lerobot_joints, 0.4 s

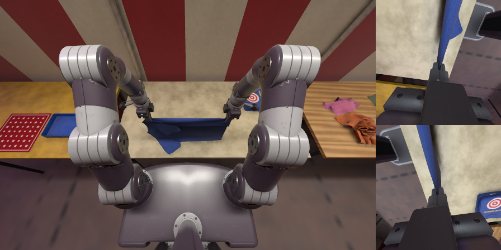R joints 5 23 19 109 0 28 -95, 415 -221 273, 0 0 -100, 100 0 0, 4. L joints 4 24 19 108 0 30 -94, 418 215 273, -2 0 -100, -100 -1 2, 4. Torso joints 857. Base. Head 0 60. Camera 10 0 916, 50 0 -87, 0 -100 0
{"right_j1.pos": 5.1, "right_j2.pos": 23.4, "right_j3.pos": 19.2, "right_j4.pos": 109.5, "right_j5.pos": 0.0, "right_j6.pos": 27.8, "right_j7.pos": -94.9, "right_grip.pos": 4, "left_j1.pos": 4.4, "left_j2.pos": 24.2, "left_j3.pos": 19.1, "left_j4.pos": 107.8, "left_j5.pos": 0.2, "left_j6.pos": 29.8, "left_j7.pos": -94.2, "left_grip.pos": 4, "t1.pos": 857.5, "forward.pos": 0.0, "left.pos": 0.0, "turn_left.pos": 0.0, "pan.pos": 0.1, "tilt.pos": 60.1}

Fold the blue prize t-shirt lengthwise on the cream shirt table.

{"right_j1.pos": 4.7, "right_j2.pos": 29.0, "right_j3.pos": 18.8, "right_j4.pos": 103.9, "right_j5.pos": -0.1, "right_j6.pos": 27.9, "right_j7.pos": -94.4, "right_grip.pos": 1, "left_j1.pos": 4.1, "left_j2.pos": 29.9, "left_j3.pos": 18.7, "left_j4.pos": 102.1, "left_j5.pos": 0.2, "left_j6.pos": 29.9, "left_j7.pos": -93.8, "left_grip.pos": 0, "t1.pos": 857.5, "forward.pos": 0.0, "left.pos": 0.0, "turn_left.pos": 0.0, "pan.pos": 0.1, "tilt.pos": 60.1}
